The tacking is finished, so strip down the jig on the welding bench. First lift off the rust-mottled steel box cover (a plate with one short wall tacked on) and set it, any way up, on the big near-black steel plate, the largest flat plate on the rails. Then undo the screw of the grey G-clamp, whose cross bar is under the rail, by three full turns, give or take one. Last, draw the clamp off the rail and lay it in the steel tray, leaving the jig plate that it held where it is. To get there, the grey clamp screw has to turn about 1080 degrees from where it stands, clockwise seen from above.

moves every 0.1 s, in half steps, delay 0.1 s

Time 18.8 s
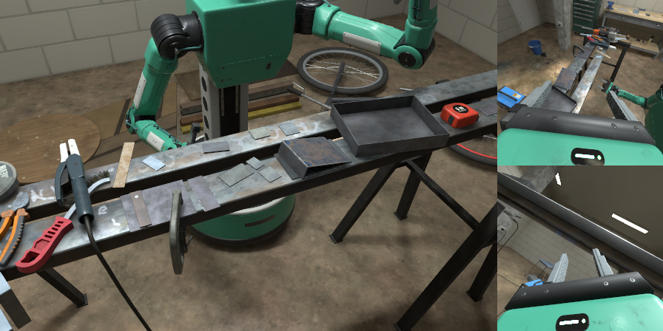C541 R482692477562449440426437477050e397739585 L573589506438548438433508574110e629649562

R499544502e501544498 L498544501e500546500
R499540502e501544496 L499540502e498544499
R499542502e501544498 L499542502e500546500
R498542501e501544498 L499542504e500546500
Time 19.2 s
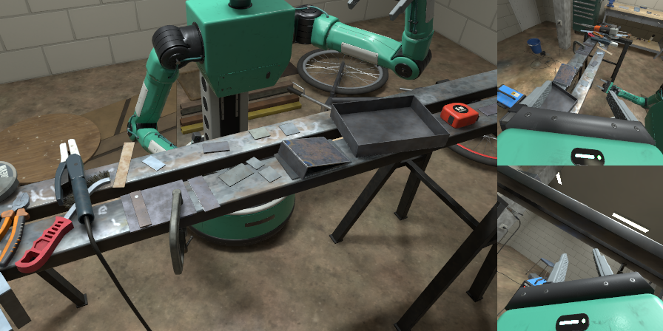C541 R482701477562449440426437477050e397749585 L573598506438548438433508574110e629658562

R499544502e501544498 L499544504e500546500
R499540502e499544496 L499540502e499542498
R500542500e501544496 L498542501e498544499
R500542500e501544498 L498542501e500544500
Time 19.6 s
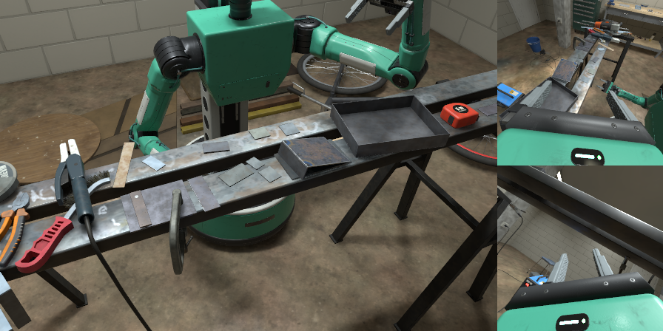C541 R482710477562449440426437477050e397758585 L573608506438548438433508574110e629667562

R499540502e501542498 L499540502e500542500
R499540502e501542498 L499540502e500542500
R498542501e501542498 L499540502e498544499
R499540502e501542498 L499540502e499544498
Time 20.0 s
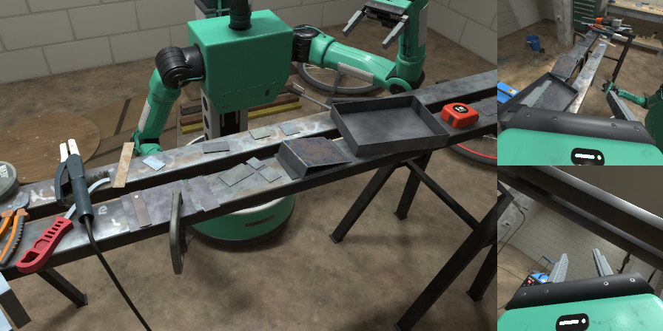C541 R482719477562449440426437477050e397767585 L573617506438548438433508574110e629676562

R499540502e501542498 L499540502e498542499
R500540500e501542498 L499540502e500542500
R500540500e501542496 L499540502e500542500
R499536502e499542496 L498538501e500540500
